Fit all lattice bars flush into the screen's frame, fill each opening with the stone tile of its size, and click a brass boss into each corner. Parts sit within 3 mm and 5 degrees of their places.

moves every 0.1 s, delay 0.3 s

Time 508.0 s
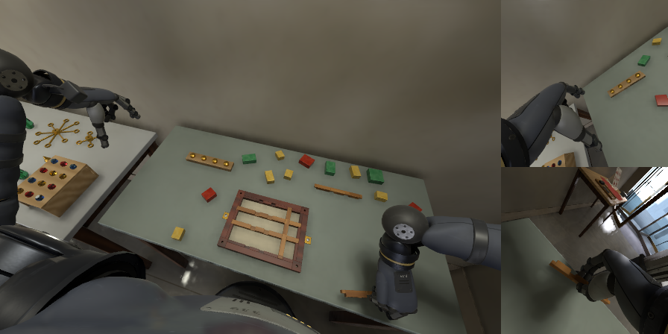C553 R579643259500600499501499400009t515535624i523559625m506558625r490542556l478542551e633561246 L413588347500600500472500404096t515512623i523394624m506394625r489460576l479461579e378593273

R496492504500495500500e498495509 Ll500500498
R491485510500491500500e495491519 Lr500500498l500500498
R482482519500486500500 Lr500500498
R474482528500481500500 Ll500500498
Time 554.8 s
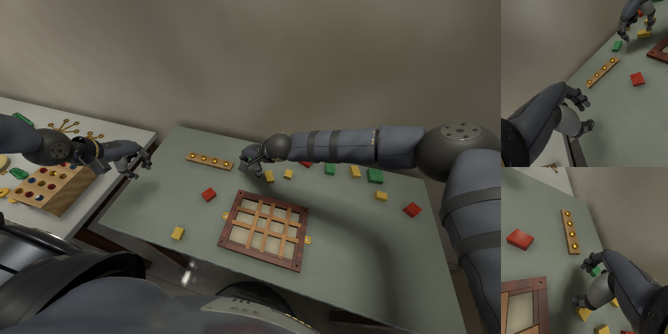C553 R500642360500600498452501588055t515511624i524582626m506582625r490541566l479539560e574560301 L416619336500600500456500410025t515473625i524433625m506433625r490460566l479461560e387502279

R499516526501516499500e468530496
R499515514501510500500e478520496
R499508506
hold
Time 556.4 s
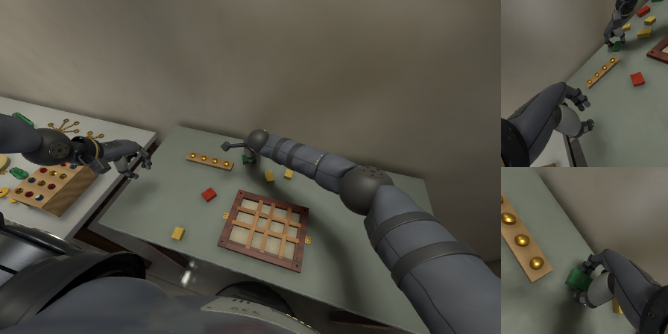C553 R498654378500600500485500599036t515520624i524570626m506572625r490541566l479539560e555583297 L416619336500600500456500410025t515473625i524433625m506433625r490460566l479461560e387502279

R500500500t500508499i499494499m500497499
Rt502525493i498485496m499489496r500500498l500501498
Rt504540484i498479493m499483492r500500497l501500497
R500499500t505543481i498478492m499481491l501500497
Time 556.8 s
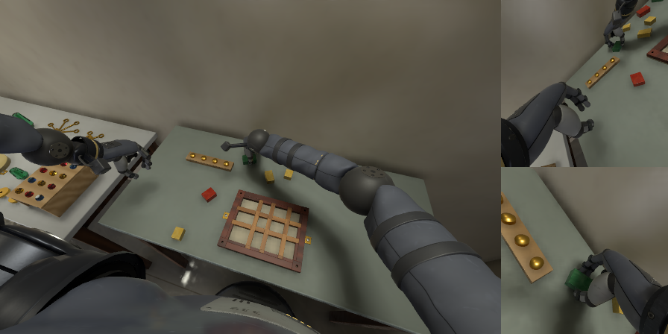C553 R498654378500600500485500599034t515521625i524570626m506569625r490541566l479539560e555583297 L416619336500600500456500410025t515473625i524433625m506433625r490460566l479461560e387502279

R500493500t505543481i497476492m499479491r500500497l501500497
R500484499r500500497e507497501
R500476493500503500500l500500498
R500472484500507500500r499500497l500500498
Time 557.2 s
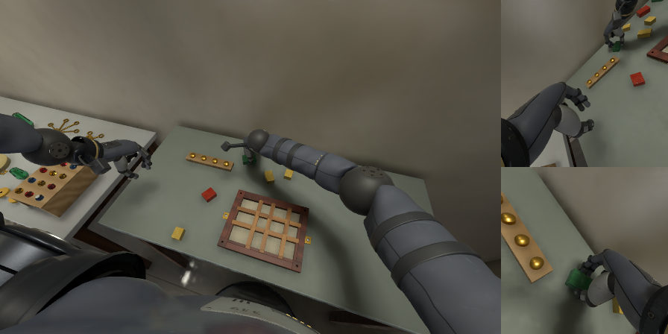C553 R498653378500600500485500599029t515524624i524568625m506568625r491541562l479539556e555582297 L416619336500600500456500410025t515473625i524433625m506433625r490460566l479461560e387502279

R501475468500509500500
R501482453500511500500i498476491r500501497l500501498
R501490444500513499500
R501496441500513499500
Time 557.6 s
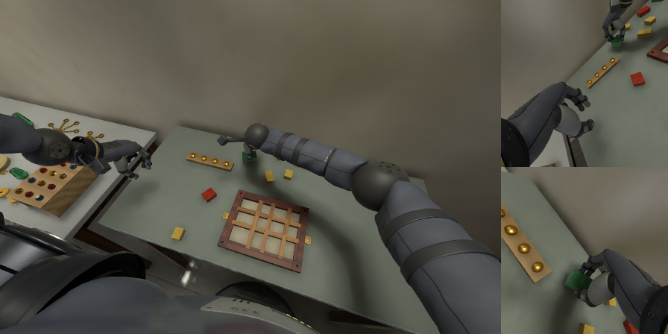C553 R498643371500600501493499600029t515524624i523568626m505568625r490540559l479539554e564579298 L416619336500600500456500410025t515473625i524433625m506433625r490460566l479461560e387502279

R500500441499513500500r499501498l500501499
R500502443499512500500
R500505449499511500500
R501508456499510500500
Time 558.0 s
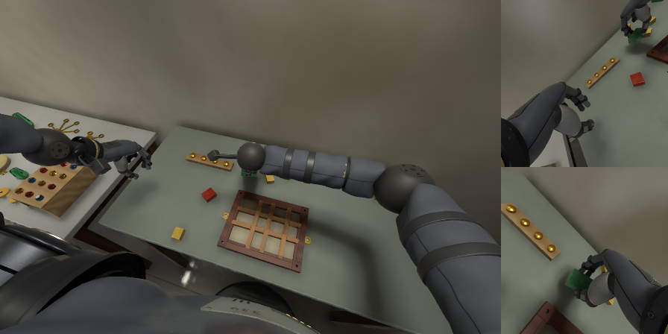C553 R498640347500600501512499599029t515524624i524568626m505568625r490541557l479540552e572581296 L416619336500600500456500410025t515473625i524433625m506433625r490460566l479461560e387502279

R500513468499508500500e495506499
R500517480499505499500e494499502
R500512491r500501500l500501499e495498502
Re498499501
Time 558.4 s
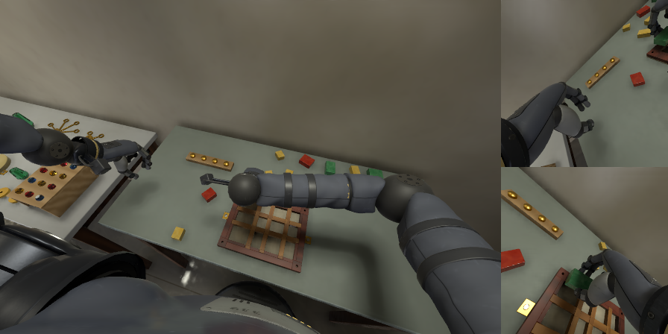C553 R498643328500600501527499596029t515524624i524568626m505568625r490542556l478541552e572585295 L416619336500600500456500410025t515473625i524433625m506433625r490460566l479461560e387502279

R500500500
hold
R500500500499500501500
R500502501496501505500
R501504502494501509500
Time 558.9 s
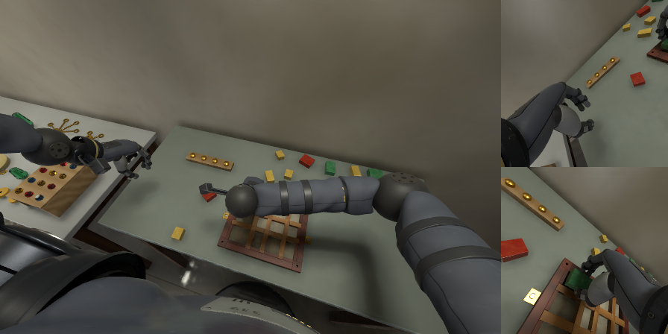C553 R498646326501600501528499596029t515524624i524568626m505568625r490543556l478542551e571585295 L416619336500600500456500410025t515473625i524433625m506433625r490460566l479461560e387502279

R501505501495500507500
R501504500
R502503501
R504502502
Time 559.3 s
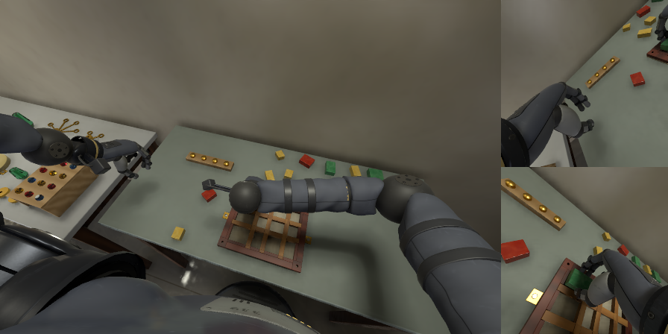C553 R498647326492600495529507595029t515524624i524568626m505568625r490543556l478542551e575586293 L416619336500600500456500410025t515473625i524433625m506433625r490460566l479461560e387502279

R503501501501500499500
R501502500502500498500
R498504498504500495500
R496506497506500493500
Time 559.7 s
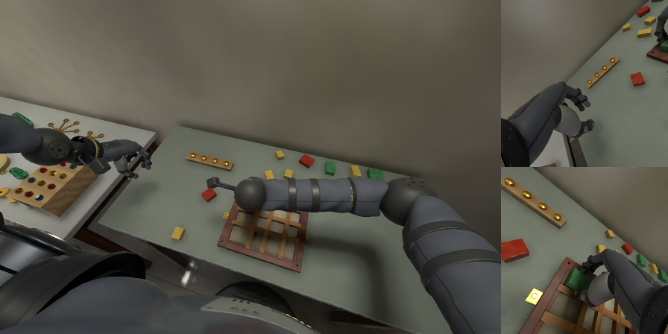C553 R499649327492599494528508595029t515524624i524568626m505568625r490543556l478542551e576586293 L416619336500600500456500410025t515473625i524433625m506433625r490460566l479461560e387502279

R497504498505500495500
hold
hold
hold
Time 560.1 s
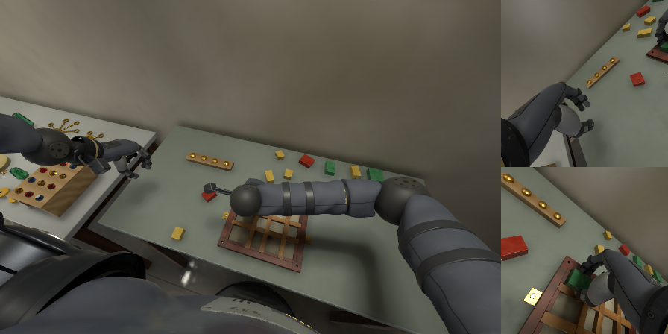C553 R498651326499600500529500596029t515524624i524568625m505568625r490543556l478542551e571587294 L416619336500600500456500410025t515473625i524433625m506433625r490460566l479461560e387502279

R500500500t501523493i498487496m501490496
Rt501500500i500499500m500499500
Rt500499500i500502500m500501500
Rt500498500i500503500m499503500
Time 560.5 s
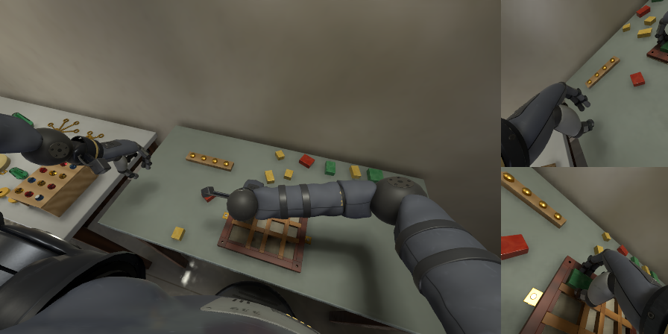C553 R498651326500600501529499596029t515524624i524568625m505568625r490543556l478542551e570587294 L416619336500600500456500410025t515473625i524433625m506433625r490460566l479461560e387502279

Rt500498500i500504500m499504500
Rt500493499i500507500m500508500r500499502l500499501
Rt500489500i500511500m501512501r500499504l501497503
Rt500492500m501508500l500499504
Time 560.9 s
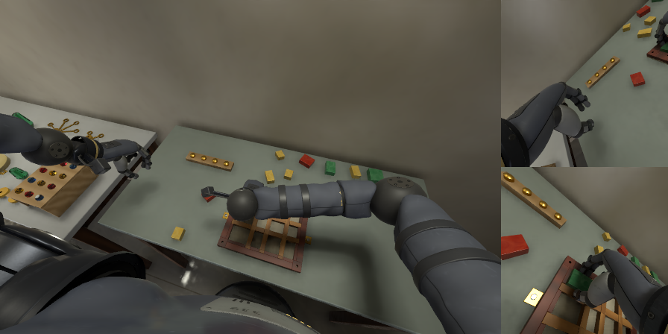C553 R498651326500600501529499596035t515521624i524570626m505570625r490543556l478542551e571587294 L416619336500600500456500410025t515473625i524433625m506433625r490460566l479461560e387502279

Rt500496500r500499507l501499503
Rr500499505l501499505
Rt500501500m500501500r500499505
Rr500500502l500500504
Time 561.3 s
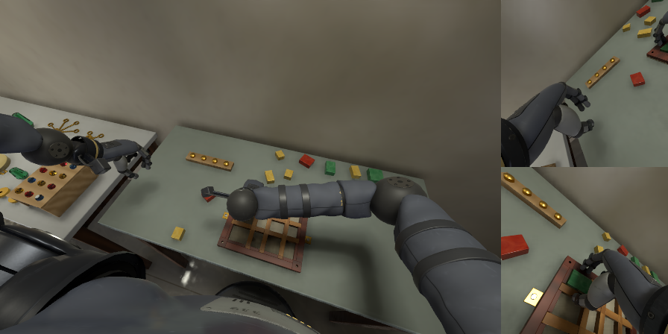C553 R498651326500600501529499596054t515512624i524580626m506581626r490542559l478540553e571587294 L416619336500600500456500410025t515473625i524433625m506433625r490460566l479461560e387502279

Rl500500502
hold
hold
hold
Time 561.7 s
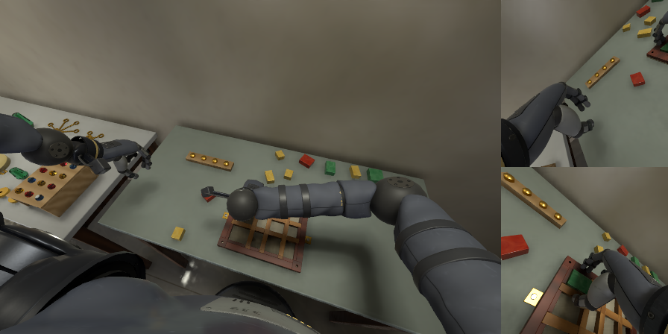C553 R498651326500600501529499596055t515512624i524582626m506582625r490541566l479539559e571587294 L416619336500600500456500410025t515473625i524433625m506433625r490460566l479461560e387502279

R500496499499500500500
R500491499
R502484502
R506479505499501500500
R516481513
R529488524500502500500
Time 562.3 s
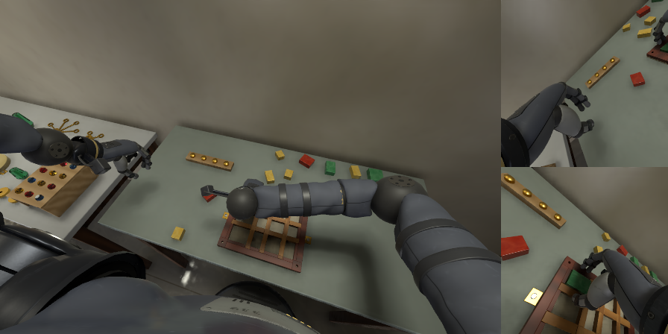C553 R498648326500600500529500596055t515512624i524582626m506582625r490541566l479539560e571585295 L416619336500600500456500410025t515473625i524433625m506433625r490460566l479461560e387502279

R539494533500503500500e528490495
R543498536500503500500e528492493
R544500536500503500500e525492493
R542500535500503500500
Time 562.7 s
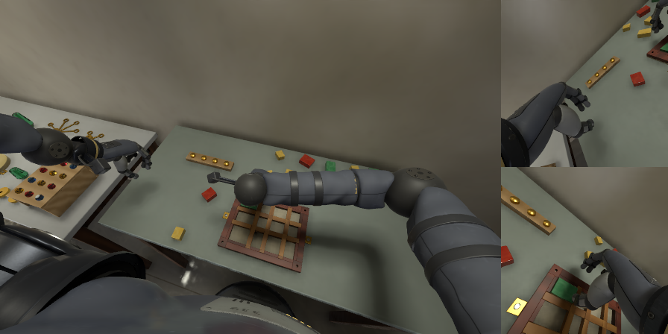C553 R507641334500600500531500595055t515512624i524582626m506582625r490541566l479539560e580579295 L416619336500600500456500410025t515473625i524433625m506433625r490460566l479461560e387502279

R539502532500503500500
R534505529501502500500
R527509523501502500500
R519514515
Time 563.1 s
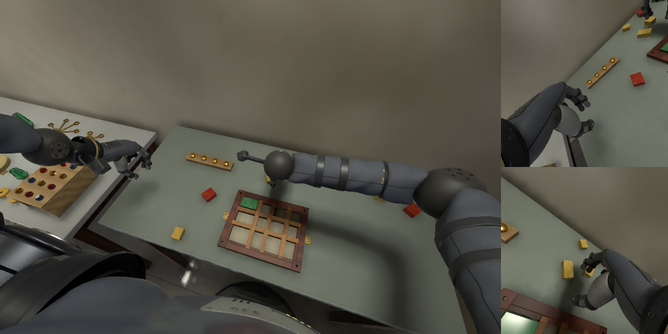C553 R523641348500600499535501594055t515512624i524582626m506582625r490541566l479539560e588577292 L416619336500600500456500410025t515473625i524433625m506433625r490460566l479461560e387502279

R510514508
hold
hold
hold
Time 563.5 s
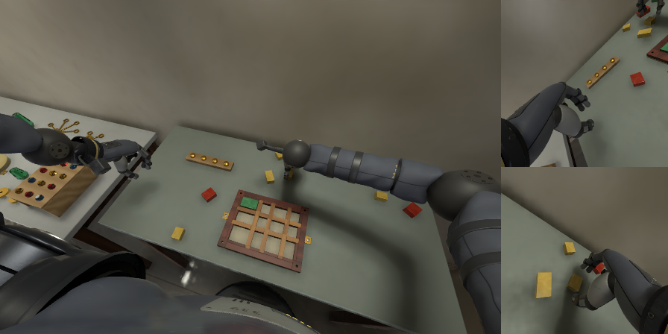C553 R536646358499600500538501593055t515512624i524582626m506582625r490541566l479539560e592577290 L416619336500600500456500410025t515473625i524433625m506433625r490460566l479461560e387502279

hold
hold
R500509500t500504500i500496500m500496500
R500517500t500505500i500495500m500495500
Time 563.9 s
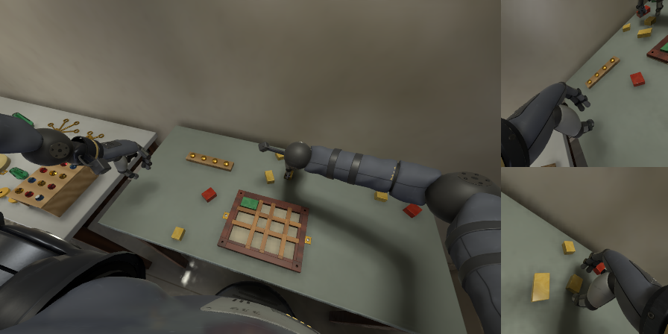C553 R536647359500600500538500593055t515512624i524582626m506582625r490541566l479539560e592577290 L416619336500600500456500410025t515473625i524433625m506433625r490460566l479461560e387502279

R500516499t500505500i500495500
R500510500t500504500i500494500m500495500
R500505500t500504500i500494500m500495500
Rt500504500i500494500m500495500
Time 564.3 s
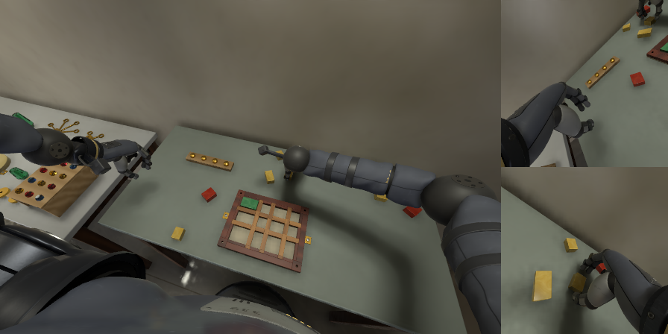C553 R536652358500600500537500593046t515516624i524577626m506578625r490541566l479539560e591580290 L416619336500600500456500410025t515473625i524433625m506433625r490460566l479461560e387502279

Rt500504500i500494500m500495500
Rt500504500i500494500m500495500
Rt500504500i500494500m500495500
Rt500499500i499499500m500495500
